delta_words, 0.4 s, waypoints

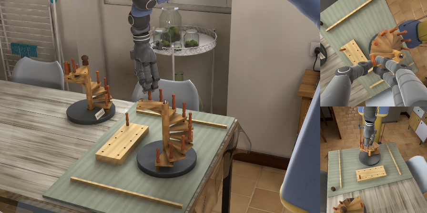R -71 683 1474, 6 100 -3, 53 -5 -85, 2, tips 0 -13 177, 15 14 179, -15 9 177. Base. Camera 1735, -1 46 89, 100 3 0

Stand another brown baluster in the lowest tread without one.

R down 2 ccw 1 close 2t500503499i500494498m500500500 B500500500
